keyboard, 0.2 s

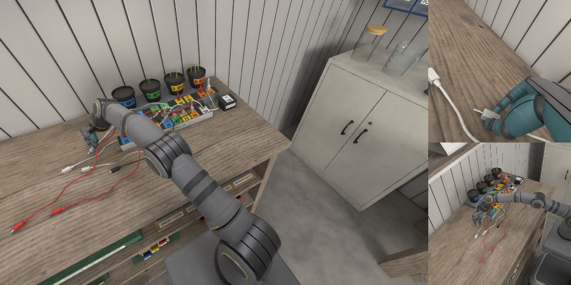R -461 554 467, -14 96 -25, -87 0 48, 2, tips 13 28 104, 13 48 105, 6 37 57. Base. Head -30 49. Camera 570, 0 75 66, 100 0 0

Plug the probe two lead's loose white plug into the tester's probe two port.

> a11 r33 s7 k2 e4 j1 x2
